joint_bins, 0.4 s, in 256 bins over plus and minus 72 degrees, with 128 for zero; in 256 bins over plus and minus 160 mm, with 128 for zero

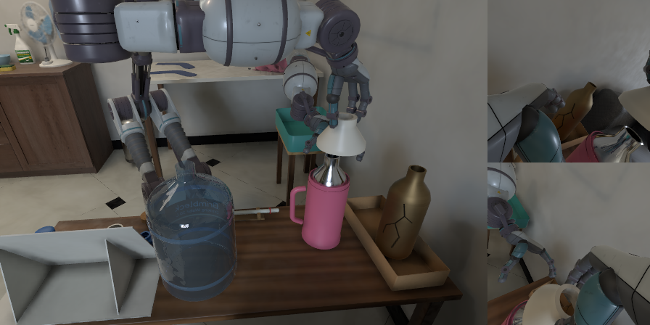R joints 124 11 -92 76 108 -55 -31, 770 233 426, 2 -1 -100, 0 100 -1, 55, tips 22 19 153, 30 95 155, 6 94 154. L joints 44 75 -47 118 -27 -31 171, 683 336 250, 58 -68 -45, -75 -66 1, 119, tips 22 27 144, 30 -143 146, 6 -144 147. Torso joints 334. Camera 1177 -389 696, -70 51 -50, 60 80 -2

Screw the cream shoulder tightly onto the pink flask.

126 128 126 130 126 131 131 86 128 128 128 128 128 128 128 128 128 100 112 162 119 114 150 127 255 128 128 128 128 128 128 128 128 128 127
